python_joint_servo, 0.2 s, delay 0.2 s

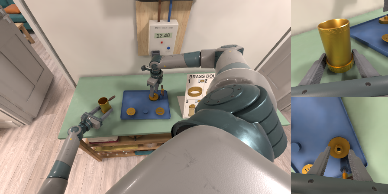R joints 41 70 -65 98 -109 71 15, 491 -511 902, 0 1 -100, 22 -97 -1, 50. L joints 30 1 -49 55 -78 30 -86, 650 -197 857, 33 -89 -31, -94 -34 0, 71. Torso joints 892. Base. Head -44 52. Camera 109 -55 1610, 44 -43 -79, -69 -72 0
right.servo_j([0.712, 1.216, -1.132, 1.715, -1.906, 1.238, 0.264])
right.gripper.move(0.050)
left.servo_j([0.528, 0.024, -0.857, 0.963, -1.369, 0.530, -1.508])
left.gripper.move(0.071)
torso.move(0.892)
base.move(0.000, 0.000, 0.000)
head.move(-0.767, 0.906)

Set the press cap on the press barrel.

right.servo_j([0.692, 1.192, -1.145, 1.693, -1.939, 1.216, 0.274])
left.servo_j([0.529, 0.024, -0.858, 0.963, -1.370, 0.530, -1.507])
left.gripper.move(0.061)
